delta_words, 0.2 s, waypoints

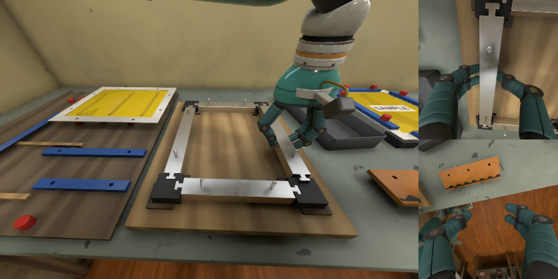R 468 46 50, 0 100 0, 98 0 -19, 59, tips 0 -39 146, 12 38 147, -12 38 147. L 157 196 220, 6 100 2, -100 6 3, 24, tips 0 21 144, 12 -20 146, -12 -20 146. Base. Head 12 41. Camera 246, 0 66 75, 100 0 0

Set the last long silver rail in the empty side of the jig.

R right 0 open 1t500499500i500501500m500501500 L down 1 tipaway 0 close 15t500474487i500522492m500522491 E500500
